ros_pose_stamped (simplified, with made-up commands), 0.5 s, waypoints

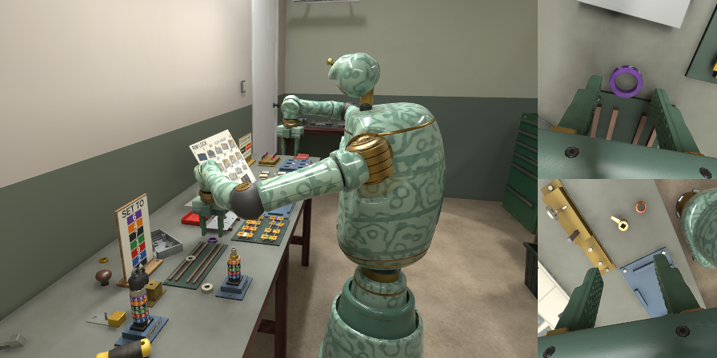R 395 -397 199, 0 0 -100, -97 26 0, 50. L 564 121 34, -1 -1 -100, -100 -2 1, 49. Base. Camera 134 1109 558, 22 -93 -30, -97 -23 0
right_pose: {position: {x: 0.3953, y: -0.3974, z: 0.1994}, orientation: {x: -0.608, y: 0.794, z: 0.000, w: 0.001}}
right_gripper: {position: 0.0502}
left_pose: {position: {x: 0.5635, y: 0.1211, z: 0.0338}, orientation: {x: 0.712, y: -0.702, z: -0.002, w: 0.006}}
left_gripper: {position: 0.0485}
base: {forward: 0.0000, left: 0.0000, turn_left: 0.000}

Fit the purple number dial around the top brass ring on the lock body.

right_pose: {position: {x: 0.3953, y: -0.3974, z: 0.1995}, orientation: {x: -0.608, y: 0.794, z: 0.000, w: 0.001}}
left_pose: {position: {x: 0.5643, y: 0.1204, z: 0.0137}, orientation: {x: 0.713, y: -0.702, z: -0.001, w: 0.006}}
base: {forward: 0.0001, left: 0.0000, turn_left: 0.000}
